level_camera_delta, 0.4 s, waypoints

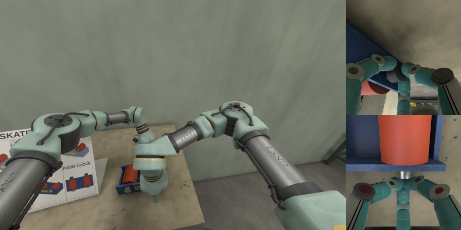R -65 473 250, -3 99 17, 93 9 -36, 0, tips 0 -7 147, 6 4 147, -7 4 147. L -88 474 405, 37 87 -34, 2 36 93, 14, tips 0 6 146, 18 -9 146, -17 -9 146. Base. Camera 514, 0 48 88, 100 0 0

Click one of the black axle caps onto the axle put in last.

R499500505500500500500t500503498i495498497m504497497 L503500485500500500486t499492496i481506490m519506490 B500500500
